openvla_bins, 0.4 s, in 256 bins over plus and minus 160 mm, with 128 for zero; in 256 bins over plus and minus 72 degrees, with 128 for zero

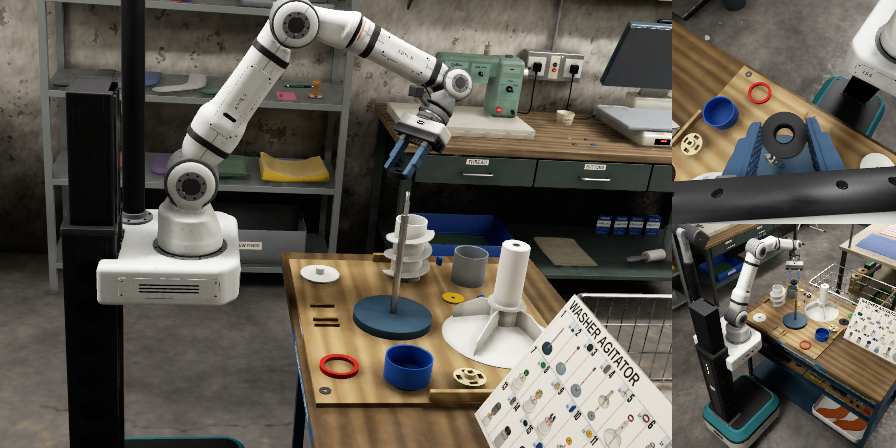R 134 -117 1784, -54 82 -19, -72 -32 62, 41. Base. Camera 917, 9 -92 -37

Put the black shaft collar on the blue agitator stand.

141 141 131 128 129 128 83 128 128 128
